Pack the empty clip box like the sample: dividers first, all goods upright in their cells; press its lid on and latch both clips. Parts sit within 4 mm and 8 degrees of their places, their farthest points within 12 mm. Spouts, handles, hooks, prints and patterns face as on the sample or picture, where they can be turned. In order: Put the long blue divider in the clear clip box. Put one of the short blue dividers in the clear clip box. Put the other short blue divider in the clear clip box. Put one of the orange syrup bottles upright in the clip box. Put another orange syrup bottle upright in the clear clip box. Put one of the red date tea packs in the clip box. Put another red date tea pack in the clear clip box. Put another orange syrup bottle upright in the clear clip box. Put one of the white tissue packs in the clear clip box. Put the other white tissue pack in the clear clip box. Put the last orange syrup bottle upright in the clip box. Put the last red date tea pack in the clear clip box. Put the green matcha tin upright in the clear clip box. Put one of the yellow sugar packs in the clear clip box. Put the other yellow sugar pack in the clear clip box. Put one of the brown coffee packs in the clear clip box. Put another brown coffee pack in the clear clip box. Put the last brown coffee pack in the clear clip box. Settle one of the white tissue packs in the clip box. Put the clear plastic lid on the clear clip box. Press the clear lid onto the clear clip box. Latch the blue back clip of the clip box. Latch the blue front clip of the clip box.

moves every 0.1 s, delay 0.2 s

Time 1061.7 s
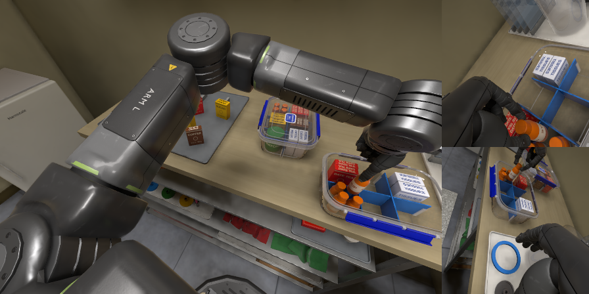C547 R656578248500600500434500575096t515488623i521606624m504606625r487607622l472604602e624549179 L577589306498600500424498435011t515476625i522444626m506457574r490460566l478461560e489530327 E534543

L498523499
L498517499
L498508499
hold
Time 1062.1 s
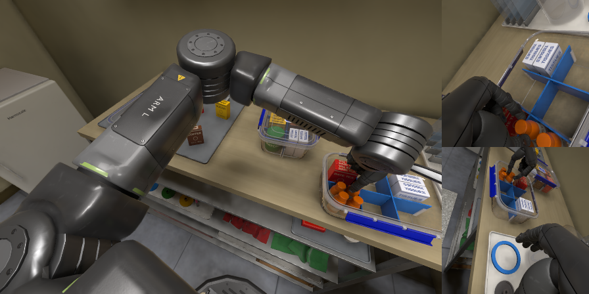C547 R656578248500600500434500575096t515488623i521606624m504606625r487607622l472604602e624549179 L577599305498600500424498435011t515476625i522444626m506457574r490460566l478461560e490535327 E534543

L499499500
hold
hold
hold
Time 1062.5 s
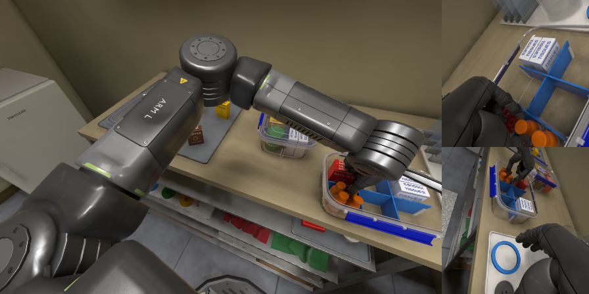C547 R656578248500600500434500575096t515488623i521606624m504606625r487607622l472604602e624549179 L577601305498600500424498435011t515476625i522444626m506457574r490460566l478461560e490535327 E534543

E498500
E483500
E460500
E443500
E445500
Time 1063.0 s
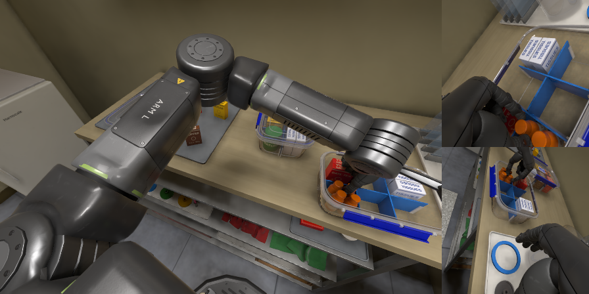C547 R655578256500600500430500572096t515488623i521606624m504606625r487607622l472604602e626549186 L573601310498600499428498431011t515476625i522444626m506457574r490460566l478461560e485535327 E530543

hold
hold
hold
hold
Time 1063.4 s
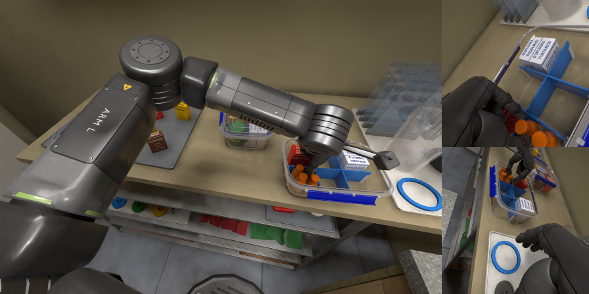C548 R646578285500600500418500557096t515488623i521606624m504606625r487607622l472604602e631549210 L556601322498600499442498419011t515476625i522444626m506457574r490460566l478461560e466535323 E520543

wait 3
Lt501498500i500502500
L499500499t500499500i500501500
Lt500501500i500499500
Lt500502500i500498500
Lt500503500i500497500
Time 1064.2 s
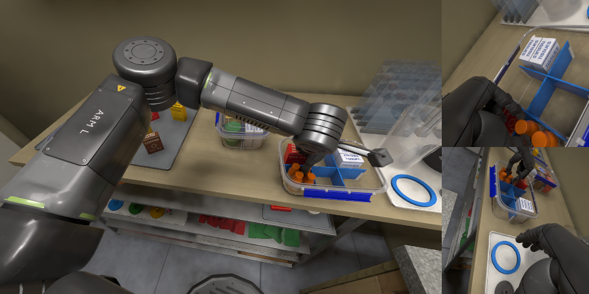C548 R646578286500600500418500557096t515488623i521606624m504606625r487607622l472604602e631549211 L555601322498600499442498418012t515477625i522444627m506457574r490460566l478461560e466535323 E519543

L499497500t500503500i500497500
L498491500t500504499i498488499
L498483500t500502499i497489499
L498471500t500499499i495492499
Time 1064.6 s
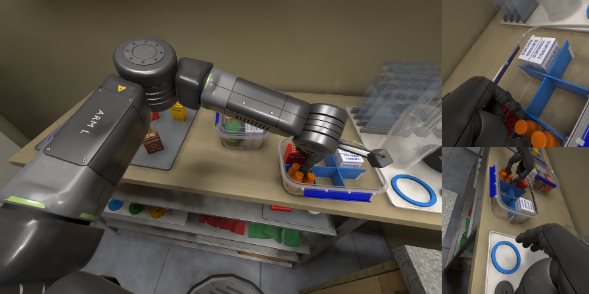C548 R646578286500600500418500557096t515488623i521606624m504606625r487607622l472604602e631549211 L555600322498600499442498418017t515480625i522439626m506457574r490460566l478461560e466535322 E519543

L496462501t500496500
L483460508t500495500i497500500e481478498
L468466517500502500500t500496500i498500500
L451478526500503500500i498500500
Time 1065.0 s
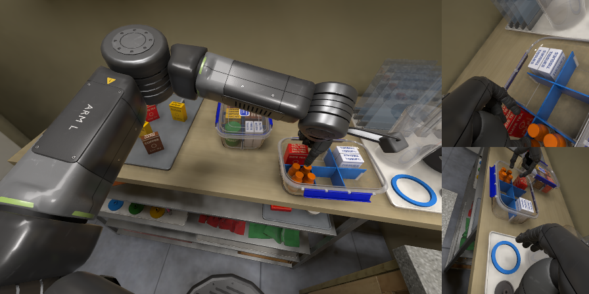C548 R646578286500600500418500557096t515488623i521606624m504606625r487607622l472604602e631549211 L553588323498600499442498418019t515478624i517431625m506457574r490460566l479461560e462529322 E519543

L442488532500504500500
L438496535500504500500t500499500e434507502
L438498535500504500500e434506496
L437497535500504500500
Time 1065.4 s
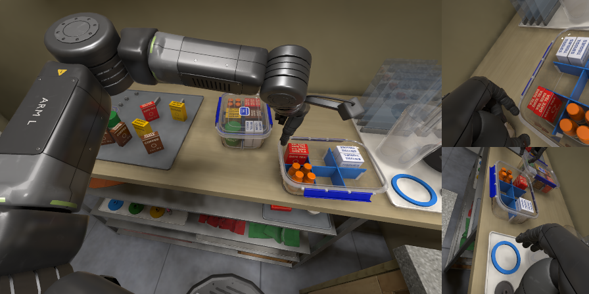C548 R646577286500600500418500557096t515488623i521606624m504606625r487607622l472604602e631549211 L534582335498600499439498421017t515476624i515431625m506457574r490460566l478461560e440528323 E519543

L437498534500504500500
L438496535500504500500
L437498535500503500500e448511482
L436499535500503500500
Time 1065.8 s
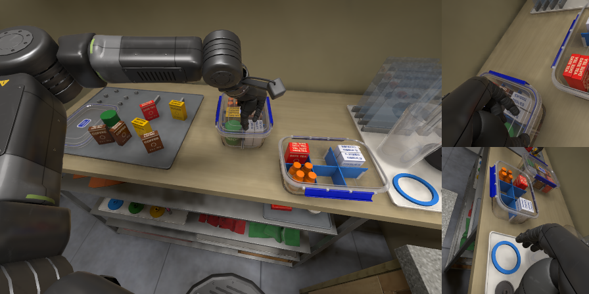C548 R646577285500600500418500557096t515488623i521606624m504606625r487607622l472604602e631548211 L511581348498600500434499425017t515475624i515431625m506457574r490460566l478461560e416531319 E519543

L436499535500504499500
L436500535500504500500
L438499535500504500500
L437500535501504500500e474511483
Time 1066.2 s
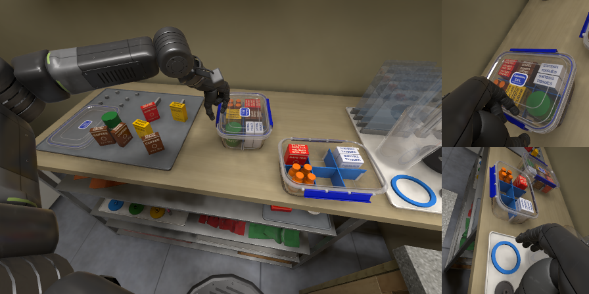C548 R646578286500600500418500557096t515488623i521606624m504606625r487607622l472604602e632549212 L488582362499600499431499428017t515475624i515431625m506457574r490460566l478461560e400538312 E519543

L437500535501504500500e478508484
L437500535501504500500e483507486
L438499535500504500500e489507491
L438500535500504500500e494507495
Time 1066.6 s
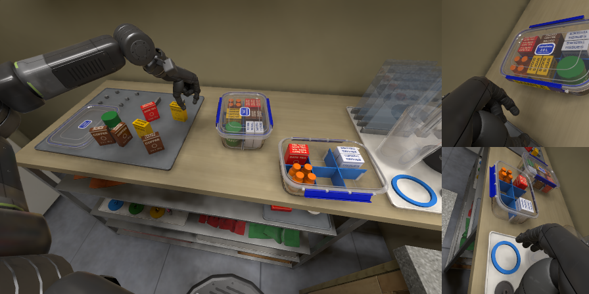C548 R646578286500600500418500557096t515488623i521606624m504606625r487607622l472604602e632549211 L465582375499600500428499431017t515475624i515431625m506457574r490460566l478461560e391541306 E519543

L438501534500504500500e500506501
L438501534501504500500e503504503
L441501532501504500500
L448503529501503500500
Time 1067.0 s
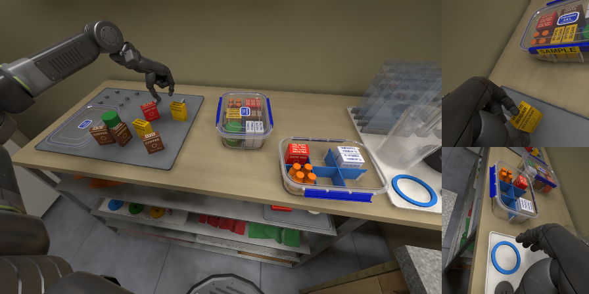C548 R646578286500600500418500557096t515488623i521606624m504606625r487607622l472604602e632549211 L442583389500600499424500435017t515475624i515431625m506457574r490460566l478461560e390544305 E519543

L456504525501503500500
L471508516
L484511508
L494508502
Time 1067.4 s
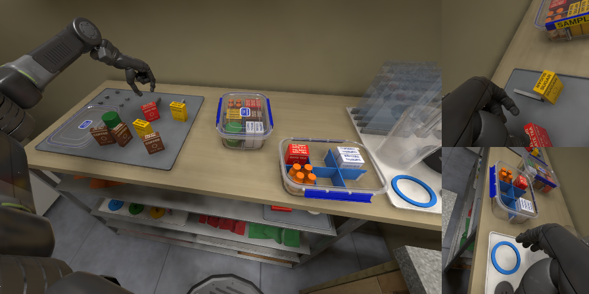C548 R646578286500600500418500557096t515488623i521606624m504606625r487607622l472604602e632549211 L425585399501600500422501438017t515475624i515431625m506457574r490460566l478461560e396546310 E519543

hold
hold
hold
hold
hold
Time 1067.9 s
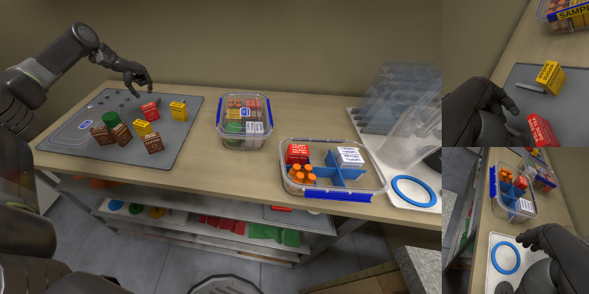C548 R646578286500600500418500557096t515488623i521606624m504606625r487607622l472604602e632549211 L423587400500600501422500438017t515475624i515431625m506457574r490460566l478461560e396546310 E519543

L501499498
hold
hold
hold
L500501499t500503500i500497500
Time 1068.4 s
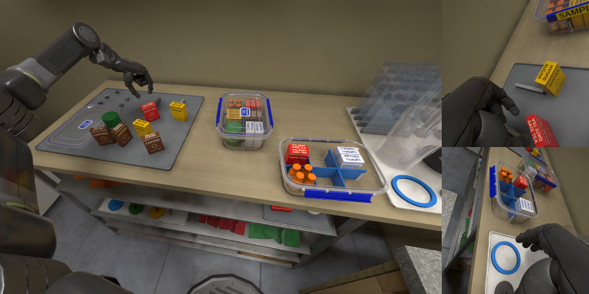C548 R646578286500600500418500557096t515488623i521606624m504606625r487607622l472604602e632549211 L424587399500600501422500438017t515475624i515431625m506457574r490460566l478461560e396546310 E519543

L500503499t500509500i500491500
L500507499t500514500i500486500
L499509499t500514500i500487500
L499510500t500509500
L499510500
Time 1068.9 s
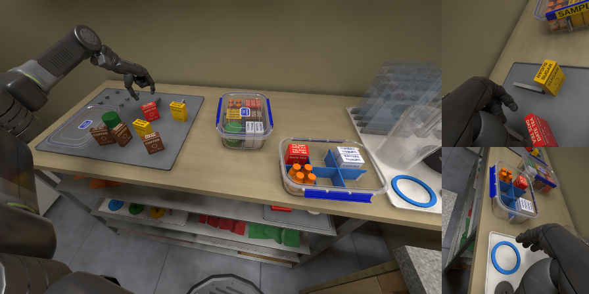C548 R646578286500600500418500557096t515488623i521606624m504606625r487607622l472604602e632549211 L424590399500600500422500438035t515488624i515418626m506457574r490460566l478461560e396548310 E519543

L500511500
L500512499
L500511499
L499511499
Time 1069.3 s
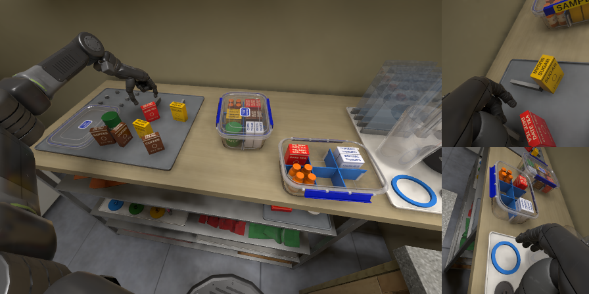C548 R646578286500600500418500557096t515488623i521606624m504606625r487607622l472604602e632549211 L424594400500600500422500438041t515492624i515415626m506457574r490460566l478461560e396549310 E519543

L500509499
L500509499
L500507499
L499505499
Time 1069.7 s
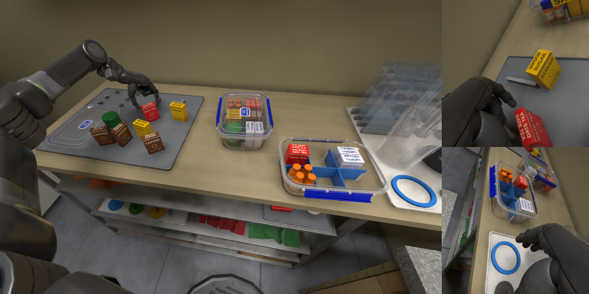C548 R646578286500600500418500557096t515488623i521606624m504606625r487607622l472604602e632549211 L424599399500600500422500438041t515492624i515415626m506457574r490460566l478461560e395551310 E519543

hold
L500500499
hold
hold
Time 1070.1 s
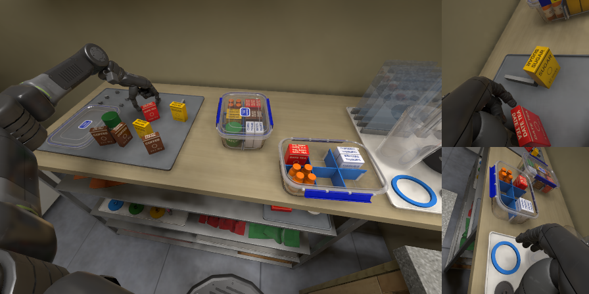C548 R646578286500600500418500557096t515488623i521606624m504606625r487607622l472604602e632549211 L424600400500600501422500438041t515492624i515415626m506457574r490460566l478461560e395552310 E519543

Li503508500
hold
Li503508500
Li503507500
Li503507500
Li502508499
